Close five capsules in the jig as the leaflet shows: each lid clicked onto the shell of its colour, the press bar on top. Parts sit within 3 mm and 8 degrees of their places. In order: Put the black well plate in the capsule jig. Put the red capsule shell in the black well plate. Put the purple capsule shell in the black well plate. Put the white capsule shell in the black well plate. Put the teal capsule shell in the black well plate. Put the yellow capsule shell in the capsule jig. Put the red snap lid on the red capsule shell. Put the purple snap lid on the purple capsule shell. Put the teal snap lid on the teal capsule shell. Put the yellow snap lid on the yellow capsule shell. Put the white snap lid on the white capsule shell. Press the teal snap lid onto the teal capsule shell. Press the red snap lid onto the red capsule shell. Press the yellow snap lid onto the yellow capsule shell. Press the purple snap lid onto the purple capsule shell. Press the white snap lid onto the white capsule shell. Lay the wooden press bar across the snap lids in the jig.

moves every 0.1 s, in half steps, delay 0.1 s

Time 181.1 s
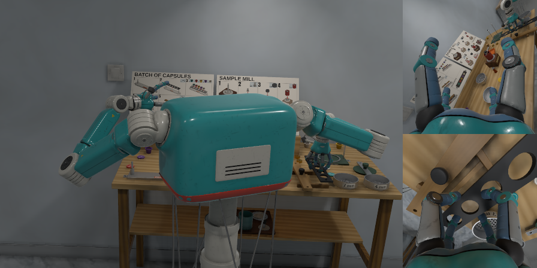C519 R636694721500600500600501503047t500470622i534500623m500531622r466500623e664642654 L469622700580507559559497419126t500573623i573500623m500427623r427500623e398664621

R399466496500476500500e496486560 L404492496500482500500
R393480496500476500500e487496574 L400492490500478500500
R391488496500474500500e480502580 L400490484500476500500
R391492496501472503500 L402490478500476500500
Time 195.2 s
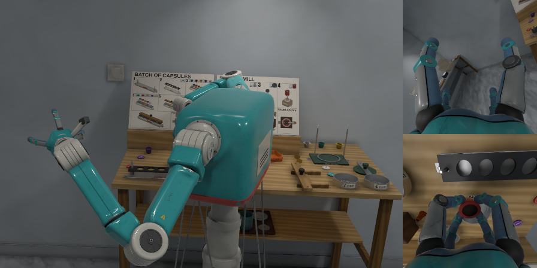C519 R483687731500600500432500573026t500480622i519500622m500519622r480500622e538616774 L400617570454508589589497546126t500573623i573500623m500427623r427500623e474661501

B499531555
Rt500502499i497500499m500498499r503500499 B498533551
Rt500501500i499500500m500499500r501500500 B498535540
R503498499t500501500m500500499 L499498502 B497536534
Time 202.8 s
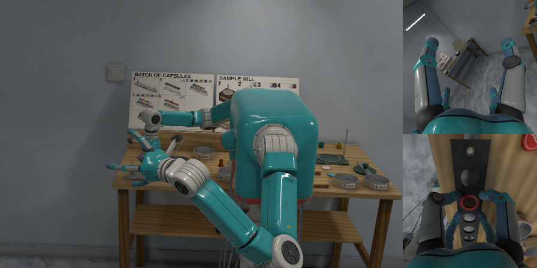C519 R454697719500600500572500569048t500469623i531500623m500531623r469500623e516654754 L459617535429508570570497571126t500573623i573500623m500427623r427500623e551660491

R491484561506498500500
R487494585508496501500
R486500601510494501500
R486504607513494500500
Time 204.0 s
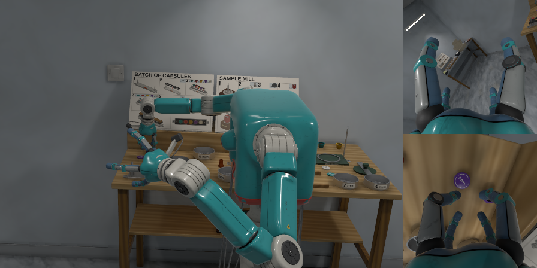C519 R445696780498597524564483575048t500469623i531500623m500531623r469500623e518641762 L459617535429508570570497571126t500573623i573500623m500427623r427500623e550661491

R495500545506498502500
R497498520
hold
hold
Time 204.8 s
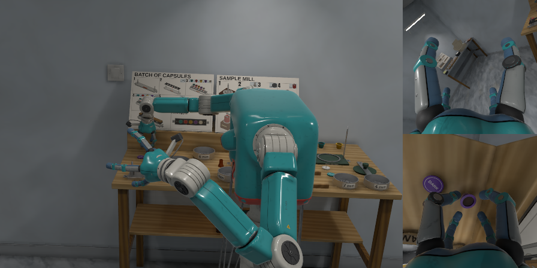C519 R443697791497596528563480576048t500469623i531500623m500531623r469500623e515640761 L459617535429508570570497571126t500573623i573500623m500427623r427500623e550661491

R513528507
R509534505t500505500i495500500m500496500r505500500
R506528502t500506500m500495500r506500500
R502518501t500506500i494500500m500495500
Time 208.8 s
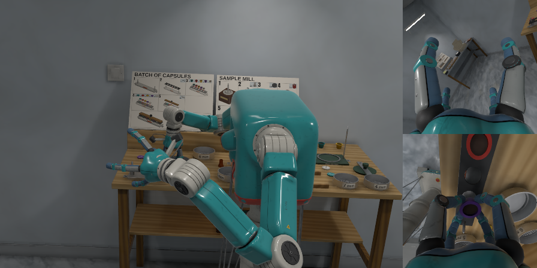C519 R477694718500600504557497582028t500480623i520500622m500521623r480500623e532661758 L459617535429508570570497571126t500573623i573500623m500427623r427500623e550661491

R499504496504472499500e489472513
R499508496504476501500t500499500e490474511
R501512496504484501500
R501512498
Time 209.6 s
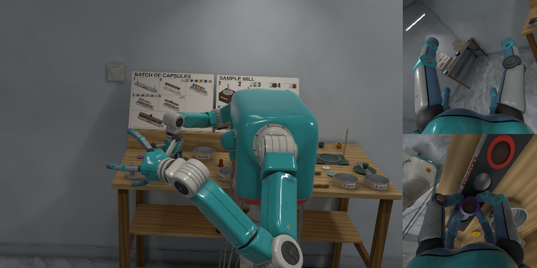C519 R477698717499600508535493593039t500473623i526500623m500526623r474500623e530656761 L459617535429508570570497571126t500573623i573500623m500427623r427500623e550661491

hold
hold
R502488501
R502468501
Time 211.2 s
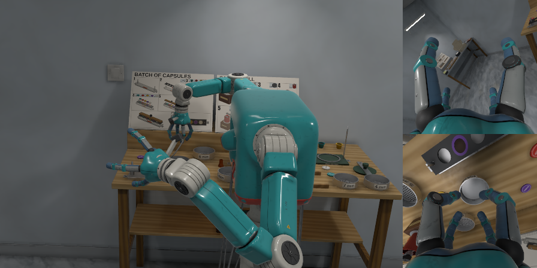C519 R484674743498600504467496594048t500469623i531500623m500531624r469500623e548618775 L459617535429507570570497571126t500573623i573500623m500427623r427500623e550661491

R518486557500462500500
R518486557499462497500
R518486557499462497500
R517486559500462500500
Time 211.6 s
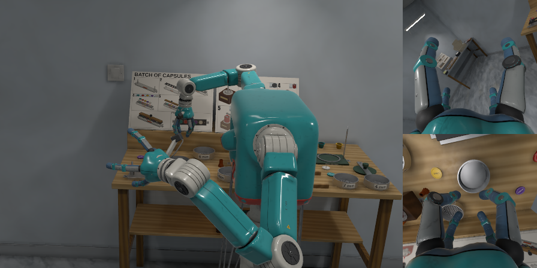C519 R488671755498600502441497581048t500469623i531500623m500531624r469500623e557608775 L459617535429507571570497571126t500573623i573500623m500427623r427500623e550661491

R519486560500462500500
R521488560501462498500
R520490562501462498500
R519492566501462498500
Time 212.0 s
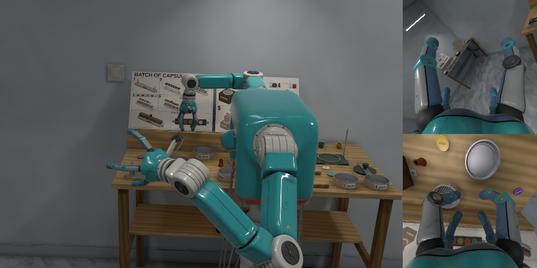C519 R492669769498600501420498560048t500469623i531500623m500531624r469500623e565615776 L459617535429507570570497571126t500573623i573500623m500427623r427500623e550661491

R517498559501466498500
R514504545501474498500
R509506529501482498500
hold
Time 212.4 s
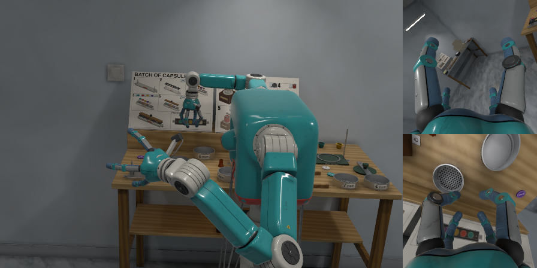C519 R495669780500600500409500541048t500469623i531500623m500531624r469500623e568618775 L459617535429508570570497571126t500573623i573500623m500427623r427500623e550661491

R501500503
hold
hold
R501498498
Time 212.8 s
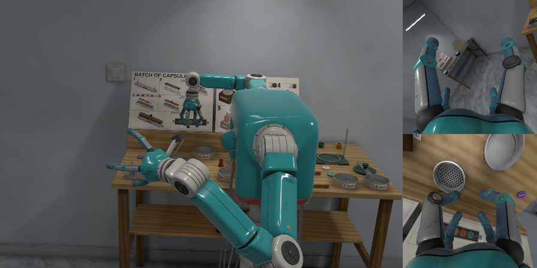C519 R495669781500600500408500539048t500469623i531500623m500531624r469500623e568618775 L459617535429508570570497571126t500573623i573500623m500427623r427500623e550661491

B499500500
B491500495
B478500488
B464501479
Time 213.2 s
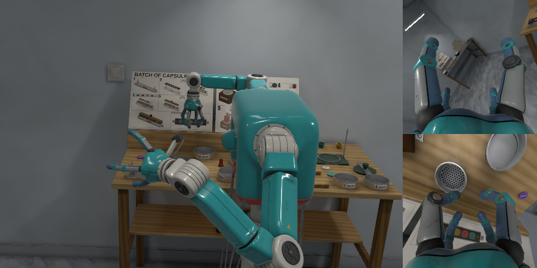C519 R499670781501600500408501540048t500469623i531500623m500531624r469500623e570618775 L460617536430508571571496570126t500573623i573500623m500427623r427500623e552661491

B453500473
R506496500 L506496500 B448500470
B448500465
L499498502 B453499468
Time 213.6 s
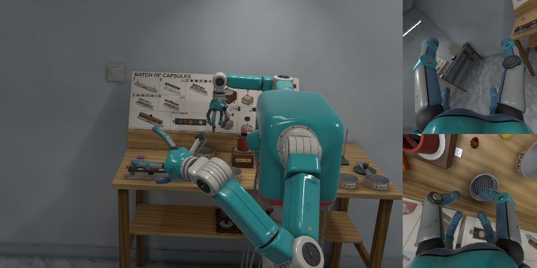C519 R532669784500600500411500546048t500469623i531500623m500531624r469500623e599618773 L476617541435507576576497565126t500573623i573500623m500427623r427500623e563661491

B463499473
B477499478
B490500484
R491500501 L492500499 B498500482
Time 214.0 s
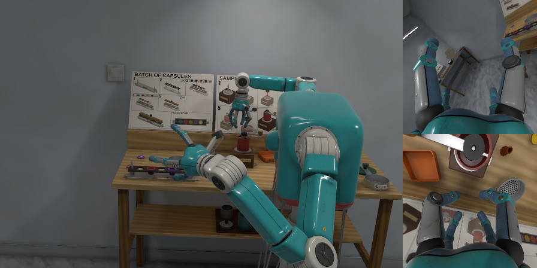C519 R554669786500600500414500551048t500469623i531500623m500531624r469500623e624619771 L486616547439507579579497561126t500573623i573500623m500427623r427500623e570661491

R496498501 L494500500 B500501471
B500500457
R506498500 B500499446
B500498437
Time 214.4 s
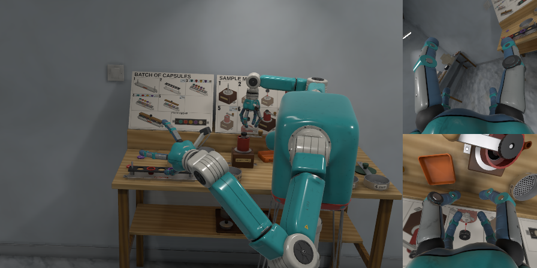C519 R570669789500600500419500559048t500469623i531500623m500531624r469500623e637619768 L478616558447507585585497553126t500573623i573500623m500427623r427500623e559661494

L497498503 B501498431
R503496499 L500498500 B501497431
B500495436
B500494445
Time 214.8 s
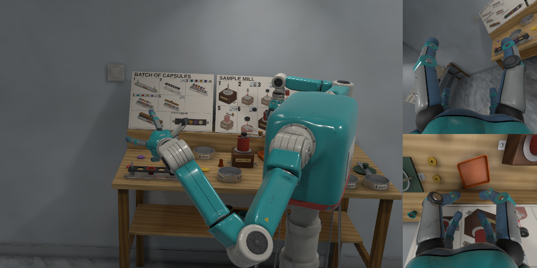C519 R602669791500600500432500573048t500469623i531500623m500531624r469500623e663619757 L467617582465508593593497536126t500573623i573500623m500427623r427500623e535660503

B500492456
R497498501 B500491473
L501498498 B501491486
R496498499 L502498494
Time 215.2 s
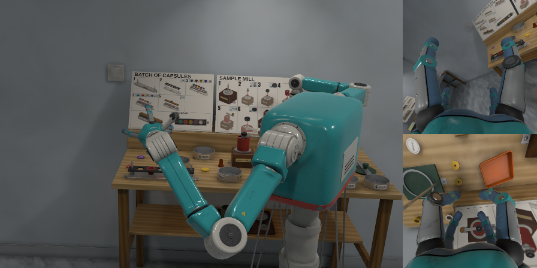C519 R619669789500600500440500580048t500469623i531500623m500531624r469500623e679619748 L463617596475508596597497526126t500573623i573500623m500427623r427500623e520661511

hold
hold
hold
hold
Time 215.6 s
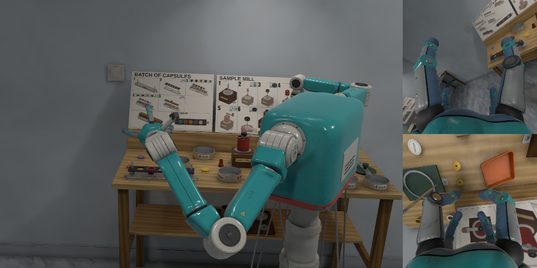C519 R620669789500600500441500580048t500469623i531500623m500531624r469500623e680619747 L463617596475508597597497525126t500573623i573500623m500427623r427500623e519661512

hold
R503494499 B500500500
R504482501
R511466506502498501500
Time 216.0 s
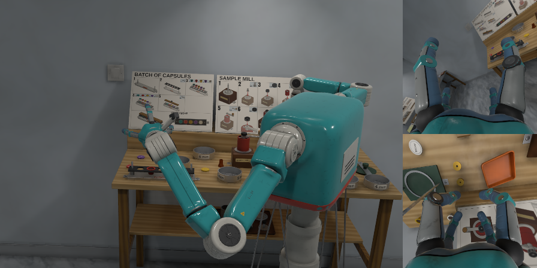C519 R621669789500600500441500580048t500469623i531500623m500531624r469500623e680618747 L463617596475508597597497525126t500573623i573500623m500427623r427500623e520661511

R526452522504498499500
R546448537507498498500
R566456547509498499500
R576466554509496499500
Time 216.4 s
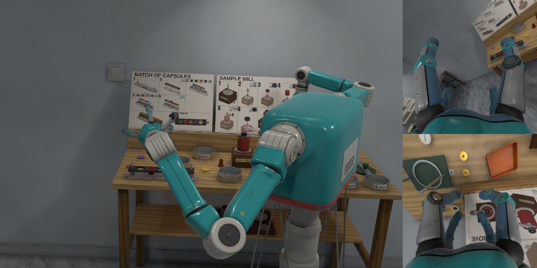C519 R628659795500600504439497579048t500469623i531500623m500531624r469500623e682618746 L463617596475508597597497525126t500573623i573500623m500427623r427500623e520661512

R578474561509496499500
R572480566509496499500
R564482571509496499500
R551482577509496499500
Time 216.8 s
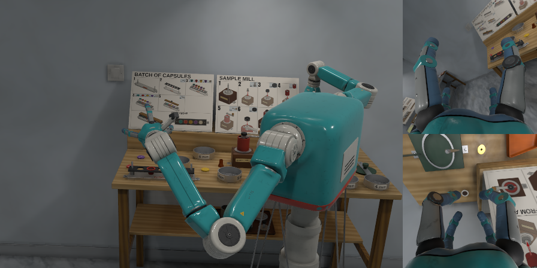C519 R644654809500599510437492577048t500469623i531500623m500531624r469500623e683619744 L463617596475507597597497525126t500573623i573500623m500427623r427500623e519661512

R530490572507498498500e469466523
R513506560507498498500e469470523
R505534546509496499500
R501564534509496499500
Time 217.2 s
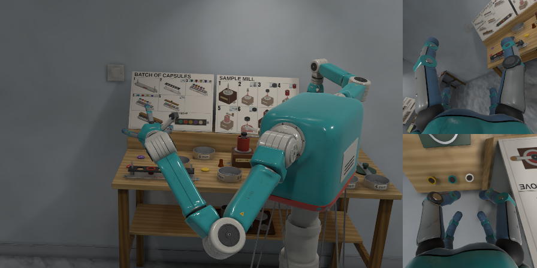C519 R650654824501599515435489575048t500469623i531500623m500531624r469500623e677613749 L463617596475508597597497525126t500573623i573500623m500427623r427500623e519661512

R500588523509498499500
R499596515508498501500
R499598508508496501500
R498598506509496499500
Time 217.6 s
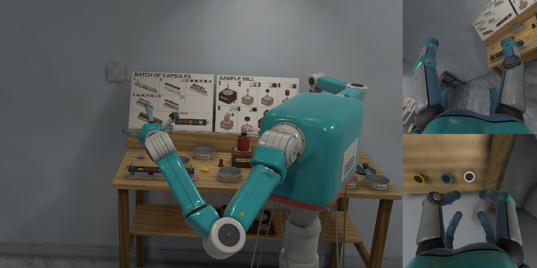C519 R651673829501598521433485573048t500469623i531500623m500531624r469500623e676620750 L463617596475508597597497525126t500573623i573500623m500427623r427500623e519661512

R499594502509496499500
R499582502506498500500
R500562500504498501500
R498540499504498501500
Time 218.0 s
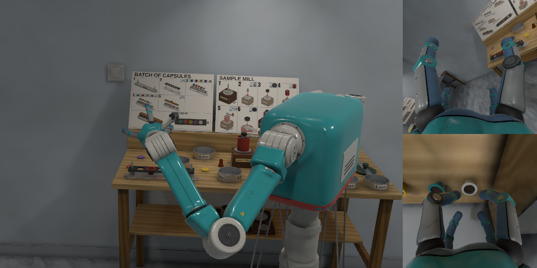C519 R651693830501597526431481570048t500469623i531500623m500531624r469500623e676632748 L463617596475508597597497525126t500573623i573500623m500427623r427500623e519661512

R501518498
hold
hold
hold
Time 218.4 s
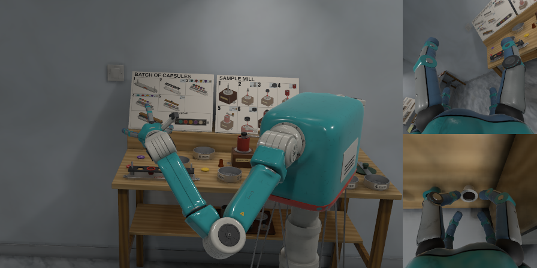C519 R651697830500596528431480569048t500469623i531500623m500531624r469500623e676635748 L463617596475508597597497525126t500573623i573500623m500427623r427500623e519661512

hold
R500496500
hold
R499498502
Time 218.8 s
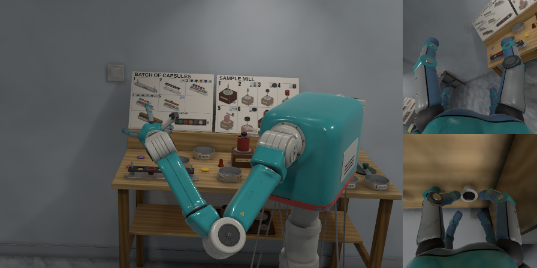C519 R651697830500596528431480569048t500469623i531500623m500531624r469500623e676635748 L463617596475508597597497525126t500573623i573500623m500427623r427500623e519661512

hold
R500498500
hold
R501500498
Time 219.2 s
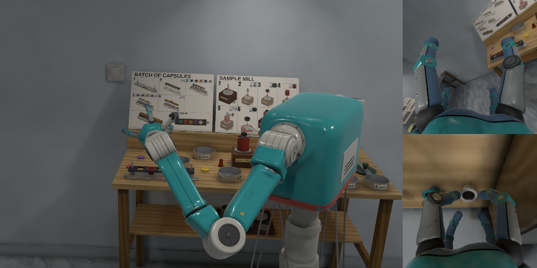C519 R650697830500596527431480569048t500469623i531500623m500531624r469500623e675635748 L463617596475508597597497525126t500573623i573500623m500427623r427500623e519661512

R503508499
R504520499
R504528501
R502532501e491512501
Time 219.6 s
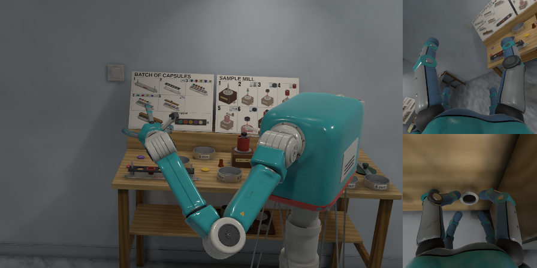C519 R651700830500596527431481570048t500469623i531500623m500531624r469500623e675636748 L463617596475508597597497525126t500573623i573500623m500427623r427500623e519661512

R500520500e496486505
R500504500e499466510
R501498498e498460512
Re496460511
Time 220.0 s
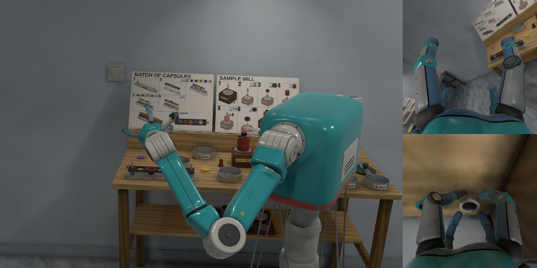C519 R651704830501596528431480570048t500469623i531500623m500531624r469500623e674634749 L463617596475508597597497525126t500573623i573500623m500427623r427500623e519661512

R499498497e494462511
R498498499e490466511
Re488470511
R500498500e485470514
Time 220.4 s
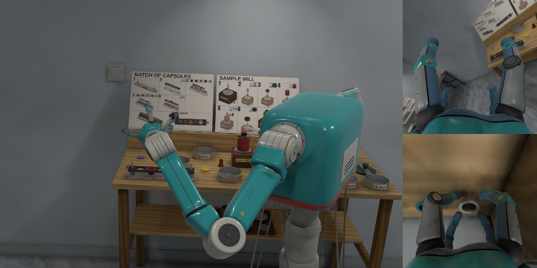C519 R651704830501596528431480570048t500469623i531500623m500531624r469500623e672626752 L463617596475507597597497525126t500573623i573500623m500427623r427500623e519661512

R499500497e485472512
Re486476510
Re487478508
R500498500e484482509 Le502502501
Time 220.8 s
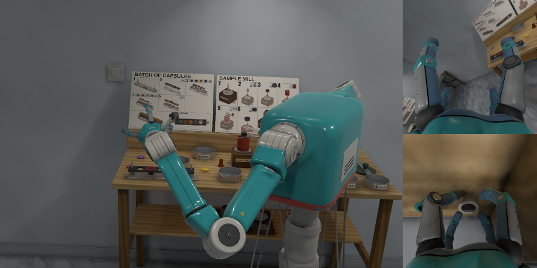C519 R651704830501596528431480570048t500469623i531500623m500531624r469500623e669619754 L463616596475507597597497525126t500573623i573500623m500427623r427500623e519661512

R498500499e485486507
R498498499e485484507
R499498497498500499500e485484505
Re485486505
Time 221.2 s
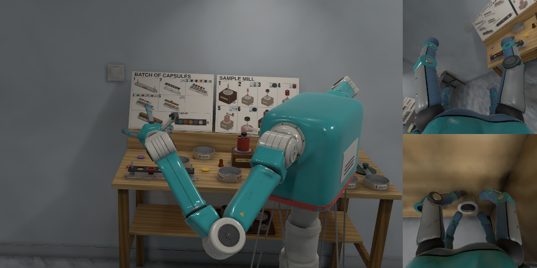C519 R651704830501596528431480570048t500469623i531500623m500531624r469500623e666615756 L463617596475508597597497525126t500573623i573500623m500427623r427500623e519661512

R500498500
R498498499e485488505
R497498501500498500500e481484506
Re485490505
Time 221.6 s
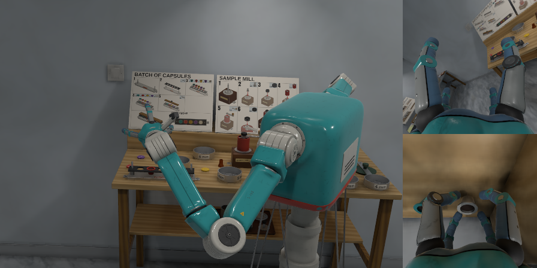C519 R651704830501596528431480570048t500469623i531500623m500531624r469500623e663613757 L463616596475508597597497525126t500573623i573500623m500427623r427500623e519661512

hold
R501498498t500501500i499500500m500498500r502500500e490494505
R501502498t500505500i494500500m500494500r506500500e487496506
R500506500
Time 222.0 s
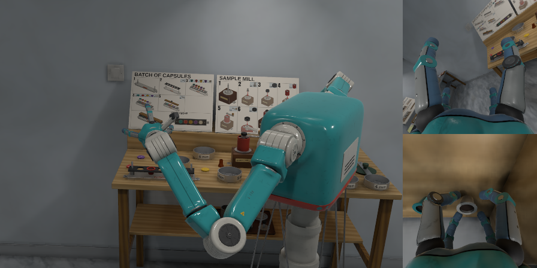C519 R651704830501596528431480570047t500470623i531500623m500530624r470500623e660611758 L463617596475508597597497525126t500573623i573500623m500427623r427500623e519661512

R501510498t500505500i494500500m500494500r506500500
R500506500t500505500i494500500m500495500r506500500
Rt500503500i497500500m500498500r502500500
R500500500t500504499i493500498m500493498r507500498
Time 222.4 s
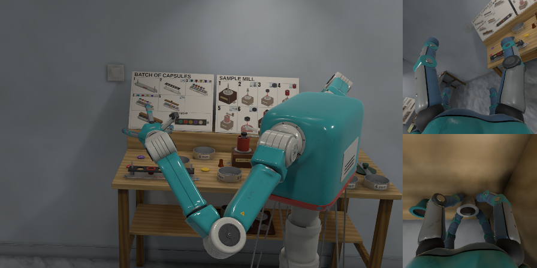C519 R651706830501596528431480570034t500476623i524500623m500523624r477500624e659612759 L463617596475508597597497525126t500573623i573500623m500427623r427500623e519661512

Rt500501500i499500500m500498500r502500500
R503496499t500503499i494500498m500494498r506500498
R503482499t500499500i500500501m500501500r501500500
R500466500t500503499i495500498m500495498r505500498
